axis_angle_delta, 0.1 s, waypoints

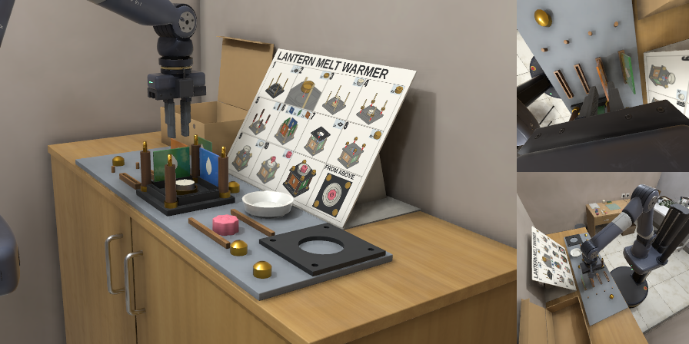R 545 113 109, 1 -1 -100, 100 0 1, 20. Base. Camera -37 -1075 414, 53 80 -29, 84 -55 1

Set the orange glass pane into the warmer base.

position: 0.0 0.1 -2.9; rotation: 0.57 -0.05 -0.82 0.5
base: 0.0 0.0 0.0
